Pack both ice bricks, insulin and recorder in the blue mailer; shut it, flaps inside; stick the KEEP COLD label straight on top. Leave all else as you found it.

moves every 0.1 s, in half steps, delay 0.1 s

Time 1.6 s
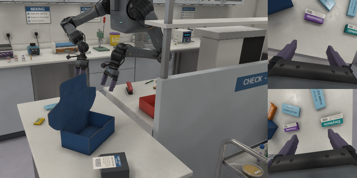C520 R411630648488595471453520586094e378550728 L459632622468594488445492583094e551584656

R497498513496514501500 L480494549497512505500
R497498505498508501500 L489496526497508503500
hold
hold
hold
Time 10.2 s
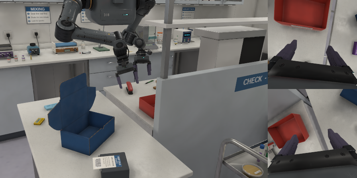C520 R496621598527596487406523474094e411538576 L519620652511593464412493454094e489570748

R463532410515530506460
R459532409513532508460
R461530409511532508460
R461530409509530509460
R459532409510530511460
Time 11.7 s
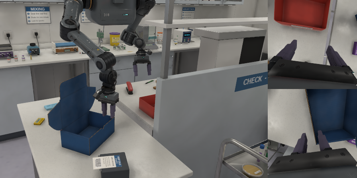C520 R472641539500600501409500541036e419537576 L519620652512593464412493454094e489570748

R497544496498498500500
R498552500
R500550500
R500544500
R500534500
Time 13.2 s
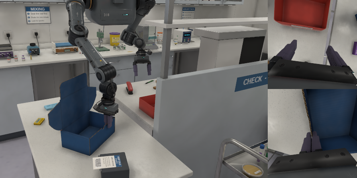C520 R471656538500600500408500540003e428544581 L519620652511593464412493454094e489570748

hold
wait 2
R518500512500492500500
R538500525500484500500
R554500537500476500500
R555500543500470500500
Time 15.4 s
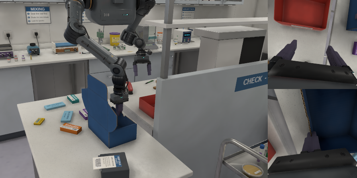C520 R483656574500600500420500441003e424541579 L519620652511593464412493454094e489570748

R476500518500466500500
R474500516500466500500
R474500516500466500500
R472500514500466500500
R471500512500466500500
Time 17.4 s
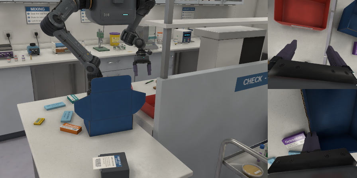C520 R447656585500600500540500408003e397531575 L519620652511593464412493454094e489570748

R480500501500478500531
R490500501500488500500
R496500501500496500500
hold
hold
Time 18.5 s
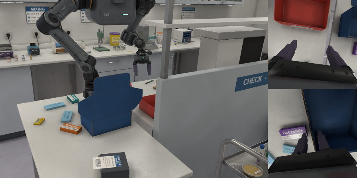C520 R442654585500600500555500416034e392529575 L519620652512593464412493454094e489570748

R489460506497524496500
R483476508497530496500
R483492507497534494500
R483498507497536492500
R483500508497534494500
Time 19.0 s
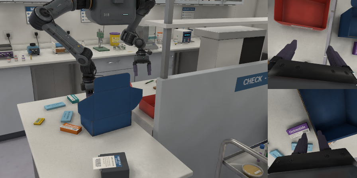C520 R439645586503600497534496406034e382524577 L519620652511593464412493454094e489570748

R481502509497534494500
R483500508497536492500
R481502509497536494500
R483502507497534494500
R483504508497534492500
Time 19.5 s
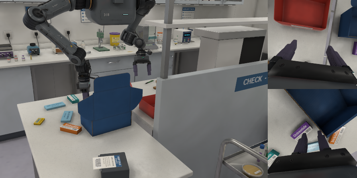C520 R434645589508599493500492400034e373525582 L519620652511593464412493454094e489570748

R479504509497534492514
R479506509497534494500
R481506509497534494540
R479506509497534492540
R477506509497536492540
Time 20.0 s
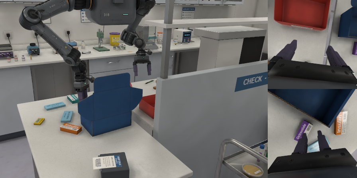C520 R429646591510599487467491406034e365526587 L519620652511593464412493454094e489570748

R477506509497536494540e484500512
R479508509495534493500e486500512
R477508509495534493500
R473508512497534494500
R473508510497534494500
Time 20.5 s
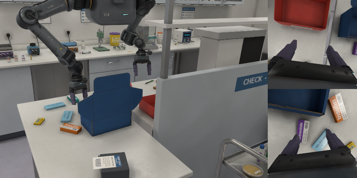C520 R422648594511597480437491423082e360526592 L519620652511593464412493454094e489570748

R473508510497534492500
R471508510497534492500
R469508510495534495500
R469508510495536495500
R467508511497536492500
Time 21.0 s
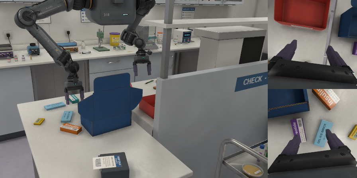C520 R414650596509596473415493448082e355527596 L519620652511593464412493454094e489570748

R463508509497534492500
R463508511495534495500
R469506510495532495500
R473506508497526494500
R477504505497520496500
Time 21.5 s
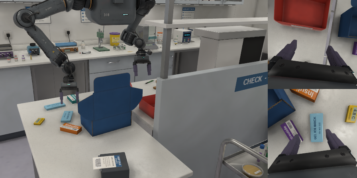C520 R406652599505594468403498477082e352528600 L519620652511593464412493454094e489570748

R484502504500514498500
hold
R498500500500502500500
R500500500
hold
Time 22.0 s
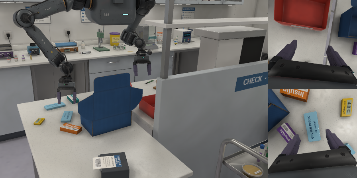C520 R401653600503594466400500491082e351528601 L519620652511593464412493454094e489570748

R502504498500500500497
R503522490
R505544479
R507556475
R505558475
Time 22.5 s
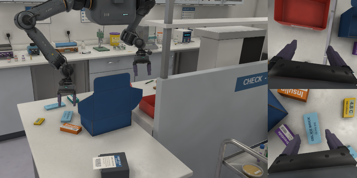C520 R402658598503594466400500491079e353531600 L519620652512593464412493454094e489570748

R503550479500498500500
R502538486
R501526492500500500497
R499516494
hold
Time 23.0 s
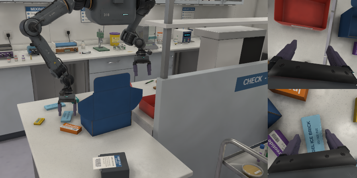C520 R403670593503594466401500490079e360539598 L519620652512593464412493454094e489570748

hold
R500500500500500500460
R500500498500500500460
R500500500500500500460
R500500500500500500490
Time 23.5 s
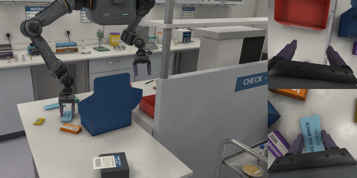C520 R403672592503594466400500490058e360540598 L519620652511593464412493454094e489570748

R500500500500500500490
R500500500500500500490
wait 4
R500476500
R502450500
R510430499498504498500
R522420501497506496500
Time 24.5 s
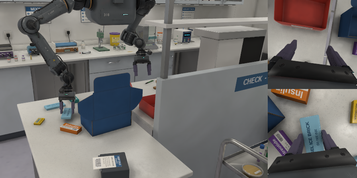C520 R403664592503594466400500490057e358536599 L519620652511593464412493454094e489570748

R542420500497506492500
R562426497497504490500
R579440491497496492500
R589454485499486496500e523500475
R594468479500476500500e537508464
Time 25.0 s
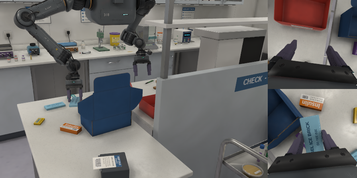C520 R416646592508593463400506492057e353527599 L519620652511593464412493454094e489570748

R595480470500470502500e545514461
R594488468501468504500
R594492464501468506500
R594494462501472506500
R589496461501474504500
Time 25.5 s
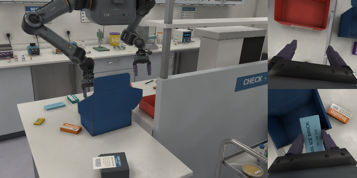C520 R443640584516593467406504465057e367532588 L519620652512593464412493454094e489570748

R582498464501476504500
R570500470501480504500
R553500478501486504500
R536500485500492502500
R519498491498496500500
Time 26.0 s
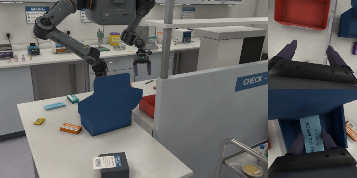C520 R465640575518594471416500447057e384536581 L519620652512593464412493454094e489570748

hold
R498500500500500500500
R498500500
R500502500
R500522500e510504499
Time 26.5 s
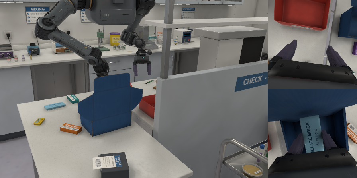C520 R466640574518594471416500446057e386537580 L519620652511593464412493454094e489570748

R500544498
R501562496
R500576498
R500576498500498500500
R500568498
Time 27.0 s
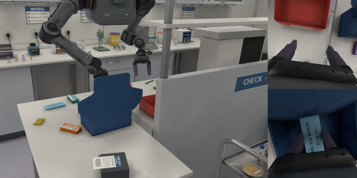C520 R466656573518594471416500446057e391542582 L519620652512593464412493454094e489570748

R499556496
R500544500
R500534500
R498528500500500500515
R500516500
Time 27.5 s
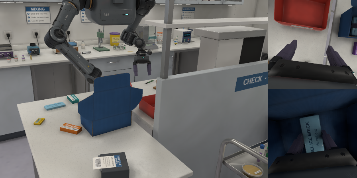C520 R466669573518594471416500445057e397550585 L519620652512593464412493454094e489570748

hold
hold
hold
hold
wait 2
R500474500
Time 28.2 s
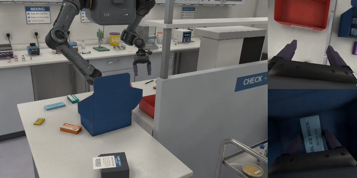C520 R466671573518594471417500445072e398551585 L519620652511593464412493454094e489570748

R500444500
R497422496
R496410501500502500500e465452481
R487408510500508500500
R473418522500516500500
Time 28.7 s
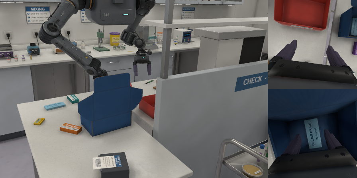C520 R465652573518594471416500446072e391542582 L519620652511593464412493454094e489570748

R453454537500526502500
R440486545500534502500
R433500552500536502500
R428502551500538502500
R426502549500538502500
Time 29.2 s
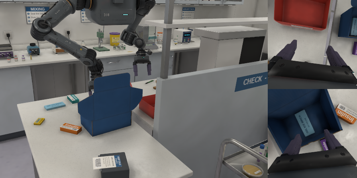C520 R450643585509594467404499472072e379539585 L519620652511593464412493454094e489570748

R426500549500536502503
R424502549500536502500
R422504547500538500510e461494524
R422504548500538500500e461490522
R420504548500538500500
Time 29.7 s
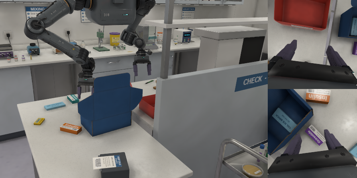C520 R429643598496594466400499508077e368539592 L519620652511593464412493454094e489570748

R420506550500536500500
R420508550500536500500
R422510549500536500500
R420512550500538500500
R421512552500538500500
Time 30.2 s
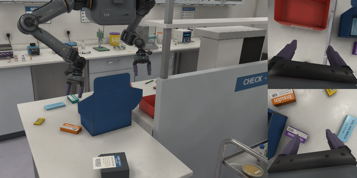C520 R407645612484594470410499543082e356535599 L519620652511593464412493454094e489570748

R421514554500536500500
R423518555500536498500
R423520555500536498500
R430518550498532500500
R440518547498528500500
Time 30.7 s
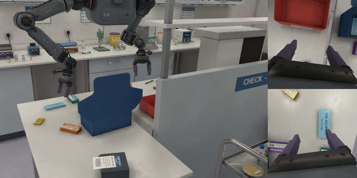C520 R385650627475594477430499572082e349531605 L519620652511593464412493454094e489570748

R455514537500522500500
R469510525500516500500
R483506510
R495502505500502500500
hold
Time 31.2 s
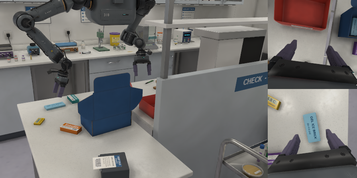C520 R376653634472594480442500581082e348532608 L519620652511593464412493454094e489570748

hold
R495522493500498500497
R490546485500498500494
R490560483
R486560484502498500500
R486550486
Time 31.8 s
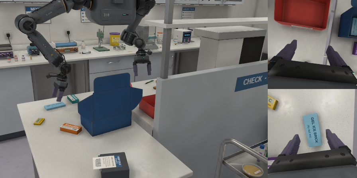C520 R374662631472594480441500581082e350536607 L519620652512593464412493454094e489570748

R488538490500498500500
R493526495
R498514498
R498506498
hold
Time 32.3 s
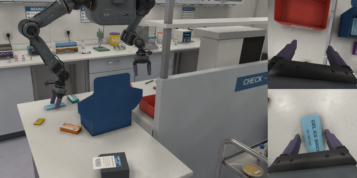C520 R371671629473594480440500580076e353542608 L519620652512593464412493454094e489570748

hold
R502500500500500500460
R500500500500500500460
R500500500500500500460
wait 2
R500500500500500500460
